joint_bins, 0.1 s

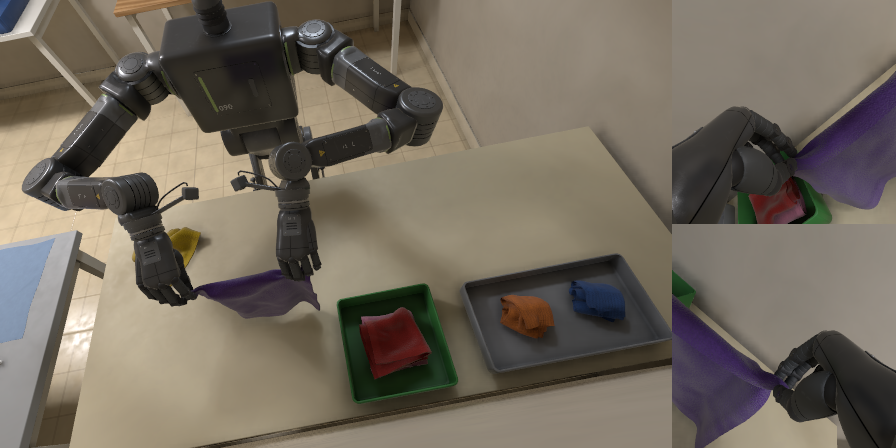R joints 78 40 -67 109 44 -77 53, 554 -128 273, 22 3 -97, 96 17 23, 1, tips 15 43 122, 21 60 126, 4 58 125, -12 52 122, -28 53 109. L joints 85 38 -75 109 44 -78 64, 548 101 273, 23 -3 -97, -97 12 -23, 0, tips 19 -45 122, 24 -60 126, 4 -57 126, -13 -50 122, -28 -52 109. Torso joints 325. Base. Camera 824 210 910, -50 -2 -87, 14 99 -10

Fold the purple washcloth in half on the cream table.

125 130 128 131 124 129 131 0 128 128 128 128 128 128 128 128 128 128 128 128 128 128 128 126 129 127 131 124 128 131 0 128 128 128 128 128 128 128 128 128 128 128 128 128 128 128 128 128 128 128
